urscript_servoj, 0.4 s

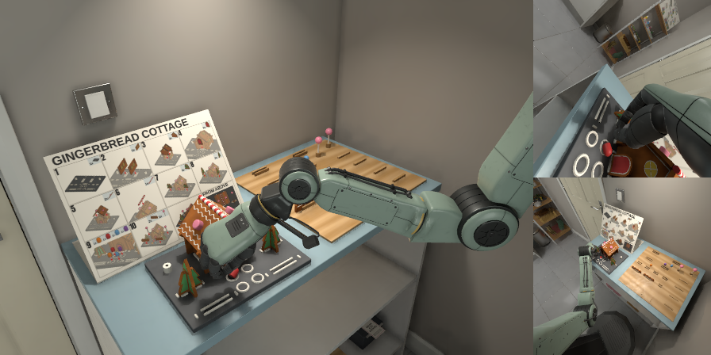R joints -63 13 97 6 -64 -42, 347 554 63, 40 10 -91, -13 99 6, 0, tips 19 46 149, 22 67 150, 8 52 88, -13 48 79. Torso joints 729. Camera -253 689 631, 80 -32 -50, -39 -92 -4
servoj([-1.1003, 0.2188, 1.6930, 0.1007, -1.1112, -0.7353])
rq_move(255)
set_thumb([0.019, 0.046, 0.149])
set_index([0.022, 0.067, 0.150])
set_middle([0.008, 0.052, 0.088])
set_ring([-0.013, 0.048, 0.079])
set_torso([0.729])

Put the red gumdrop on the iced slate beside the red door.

servoj([-1.0910, 0.2068, 1.7019, 0.1179, -1.0938, -0.7624])
set_thumb([0.019, 0.042, 0.149])
set_index([0.021, 0.071, 0.150])
set_middle([0.007, 0.053, 0.090])
set_ring([-0.013, 0.048, 0.080])
